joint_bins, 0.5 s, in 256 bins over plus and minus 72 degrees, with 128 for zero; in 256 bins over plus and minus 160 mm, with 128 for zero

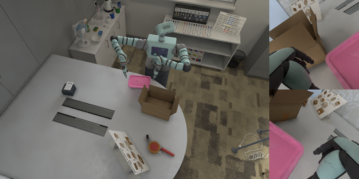R joints 32 100 -30 128 98 -56 62, 397 -307 1222, -2 22 -97, 100 9 0, 50, tips 13 -5 104, 13 79 107, 5 36 62. L joints 91 38 -74 129 95 -115 160, 360 -9 1222, 3 -22 -98, -99 -14 0, 52, tips 13 4 104, 13 -83 105, 5 -37 63. Torso joints 435. Base. Camera 1609 104 2758, -55 -15 -82, -24 97 -2

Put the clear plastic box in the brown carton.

123 108 120 120 105 129 128 158 128 128 128 128 128 128 128 128 128 110 123 122 120 104 133 121 162 128 128 128 128 128 128 128 128 128 129 128 128 128
